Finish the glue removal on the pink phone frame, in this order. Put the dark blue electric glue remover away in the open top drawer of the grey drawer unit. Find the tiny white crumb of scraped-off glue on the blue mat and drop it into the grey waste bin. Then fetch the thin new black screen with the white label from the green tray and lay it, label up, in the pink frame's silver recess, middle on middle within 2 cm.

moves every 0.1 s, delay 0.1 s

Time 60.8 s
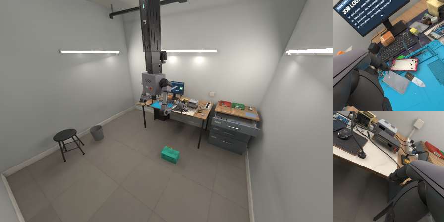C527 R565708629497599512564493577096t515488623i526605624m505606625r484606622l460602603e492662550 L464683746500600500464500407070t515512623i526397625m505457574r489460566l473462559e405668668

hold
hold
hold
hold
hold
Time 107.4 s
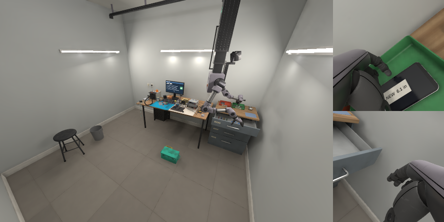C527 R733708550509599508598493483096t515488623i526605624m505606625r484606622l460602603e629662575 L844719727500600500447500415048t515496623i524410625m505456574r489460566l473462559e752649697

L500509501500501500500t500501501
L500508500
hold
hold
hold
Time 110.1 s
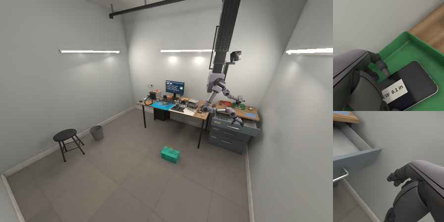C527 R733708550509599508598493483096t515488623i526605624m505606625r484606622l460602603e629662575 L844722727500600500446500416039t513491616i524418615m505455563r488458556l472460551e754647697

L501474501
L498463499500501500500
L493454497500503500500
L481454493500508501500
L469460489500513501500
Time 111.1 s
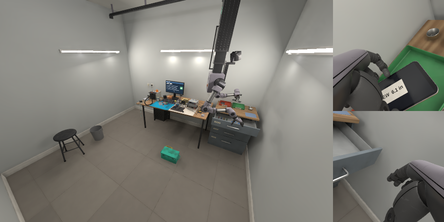C527 R733708550509599508598493483096t515488623i526605624m505606625r484606622l460602603e629662575 L822691719500600501422501437039t513491616i524418615m505455563r488457556l472460551e723663712

L453489484499520501500
L453489483499521501500
L455489483500520500500
L457490485500518500500
L461492486499516501500
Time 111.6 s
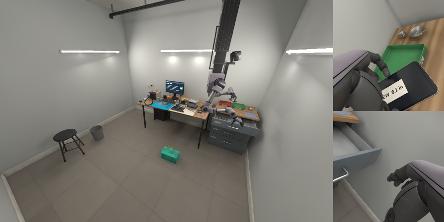C527 R733708550509599508598493483096t515488623i526605624m505606625r484606622l460602603e629662575 L798685710501600501405501469039t513491616i524418615m505455563r488457556l472460551e699664724

L469493489499514501500
L478494492499510501500
L488497495499506501500
hold
hold
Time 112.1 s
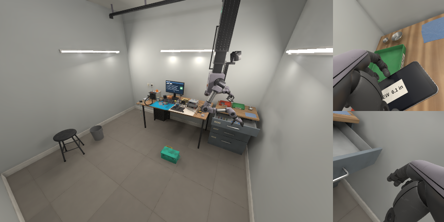C527 R733708550509599508598493483096t515488623i526605624m505606625r484606622l460602603e629662575 L783681705500600500401500490039t513491616i524418615m505455563r488457556l472460551e687660732

L500500500t504487499
hold
B497499502
B491496506
B485493510
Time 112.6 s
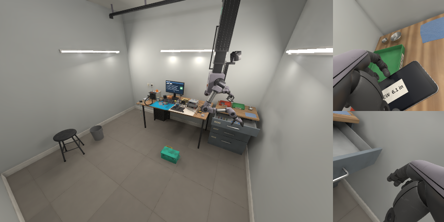C527 R733707550509599508598493483096t515488623i526605624m505606625r484606622l460602603e628662575 L783681705500600500400500490039t514491617i524418615m505455563r488457556l472460551e686659733

B479491514
B473488518
B466485522
B462483525
B457480529
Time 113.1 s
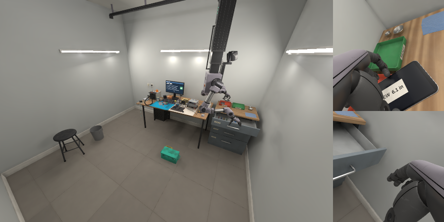C527 R725708552508599509599493489096t515488623i526605624m505606625r484606622l460602603e619662571 L766681709500600500401500484039t514491617i524418615m505455563r488457556l472460551e668659731

B452478532
B448476535
B445474537
B441472540
B437471542
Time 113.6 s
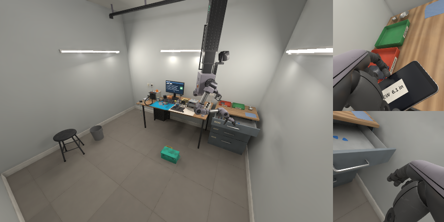C527 R707708554507599509600493501096t515488623i526605624m505606625r484606622l460602603e600662560 L728682715500600500404500473039t514491617i524418615m505455563r488457556l472460551e629659725

B436470543
B435469544
B434468545
B433468545
Lt501487498 B432468545
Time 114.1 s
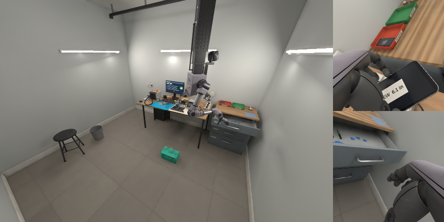C527 R684708553505599510598493517096t515488623i526605624m505606625r484606622l460602603e577662542 L679682715500600499409500458039t514491617i524418615m505455563r488457556l472460551e579659710

B434469544
B436469544
B437470543
B438471542
B441473539
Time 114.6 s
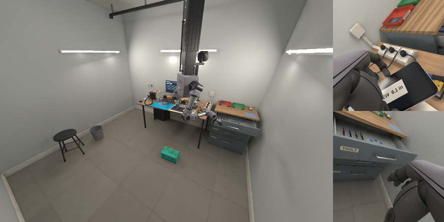C527 R660708548504599511594493533096t515488623i526605624m505606625r484606622l460602603e556662519 L629681707500600500418500443039t513491617i524418615m505455563r488457556l472460551e531659685

B446475536
B449476534
B454478531
Lt504487499 B459481528
B463484525
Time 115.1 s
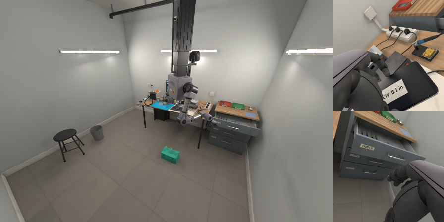C527 R641708541502599511589493545096t515488623i526605624m505606625r484606622l460602603e542662499 L589682695500600499426500433039t513491617i524418615m505455563r488457556l472460551e495659660

B469486521
B474489517
B481491513
B487494509
B493497505
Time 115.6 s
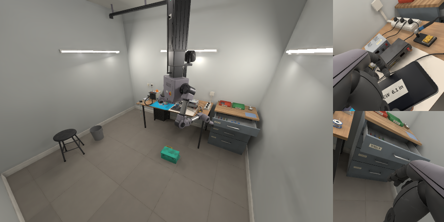C527 R632708536501599512585493551096t515488623i526605624m505606625r484606622l460602603e536662487 L568682686500600500431500428039t514491617i524418615m505455563r488457556l472460551e477659644

B497502502
B500509503
B501519506
B501529509
B500538512
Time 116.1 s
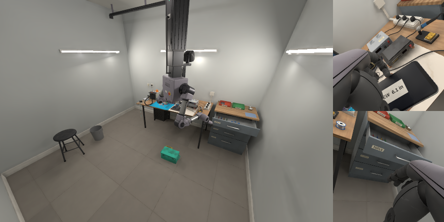C527 R630707540501599512585493553096t515488623i526605624m505606625r484606622l460602603e535662489 L564682688500600500432500426039t514491617i524418615m505455563r488457556l472460551e473660645

B500546515
B500554518
B501561520
B501566521
B501569522
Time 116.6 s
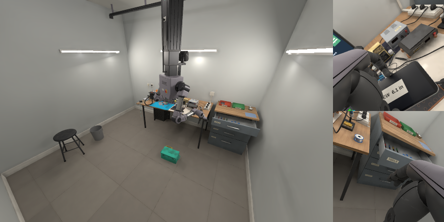C527 R620707569500599512581493558096t515488623i526605624m505606625r484606622l460602603e528662513 L545682713500600500437500423039t514491617i524418615m505455563r488457556l472460551e458659665

B500569522
B500570523
B501569522
B501566521
B501561520
